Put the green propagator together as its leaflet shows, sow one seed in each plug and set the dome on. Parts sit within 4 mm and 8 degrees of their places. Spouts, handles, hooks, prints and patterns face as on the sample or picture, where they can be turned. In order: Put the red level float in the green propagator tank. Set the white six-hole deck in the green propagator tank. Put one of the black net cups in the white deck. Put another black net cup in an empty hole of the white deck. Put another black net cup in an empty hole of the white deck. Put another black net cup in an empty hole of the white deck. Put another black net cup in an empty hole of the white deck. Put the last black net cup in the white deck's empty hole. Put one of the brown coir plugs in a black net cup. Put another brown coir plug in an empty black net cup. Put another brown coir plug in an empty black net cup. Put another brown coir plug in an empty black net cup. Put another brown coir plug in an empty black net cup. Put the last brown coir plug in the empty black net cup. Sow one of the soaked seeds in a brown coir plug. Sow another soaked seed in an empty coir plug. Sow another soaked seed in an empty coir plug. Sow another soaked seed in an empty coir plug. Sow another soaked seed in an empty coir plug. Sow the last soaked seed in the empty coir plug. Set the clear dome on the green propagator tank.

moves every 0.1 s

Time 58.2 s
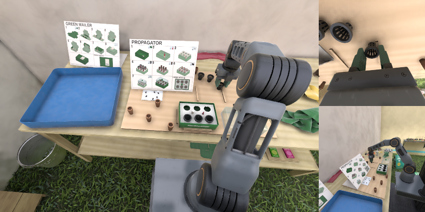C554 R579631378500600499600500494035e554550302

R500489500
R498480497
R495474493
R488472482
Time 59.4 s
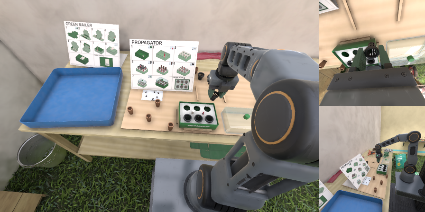C554 R557615345500600500600500494035e542536266

R484502475
R490504485
R495505492
R498504497
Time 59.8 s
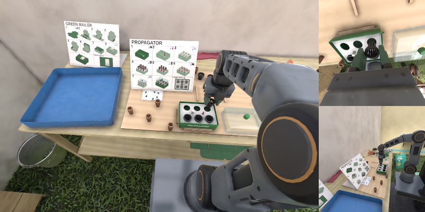C554 R552616338500600500600500494035e540535259

hold
hold
hold
hold
R500509501
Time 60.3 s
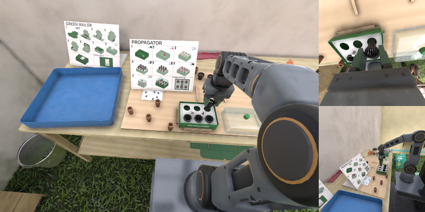C554 R552617337500600500600500494035e540535259

R500519501
R500522500
R500519500
R500515500
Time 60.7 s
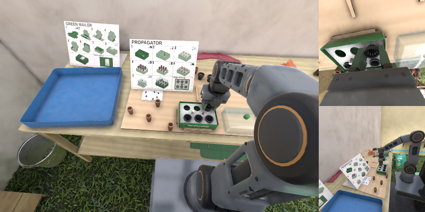C554 R552626337500600499600500494035e541535263

R500511500500500500510
R500505500500500500505
hold
hold
